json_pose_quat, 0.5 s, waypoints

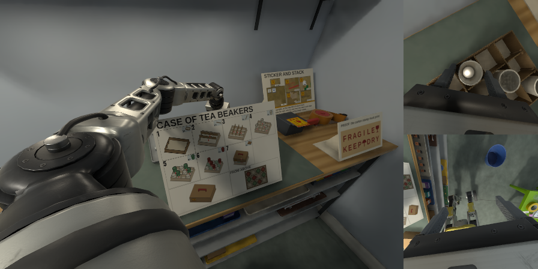R 358 -185 348, 0 0 -100, 0 -100 0, 110. L 605 564 71, 45 22 -87, 44 -90 0, 66. Base. Head 52 36. Camera 94 69 474, 49 63 -59, 79 -61 0
{"right": {"position": [0.358, -0.185, 0.348], "rotation": [0.000, 1.000, 0.000, 0.000], "gripper": 0.110}, "left": {"position": [0.605, 0.564, 0.071], "rotation": [0.060, -0.940, -0.220, -0.253], "gripper": 0.066}, "base": [0.000, 0.000, 0.000], "head": [0.909, 0.636]}

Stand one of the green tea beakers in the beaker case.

{"left": {"position": [0.586, 0.574, 0.108], "rotation": [0.065, -0.935, -0.246, -0.248]}}
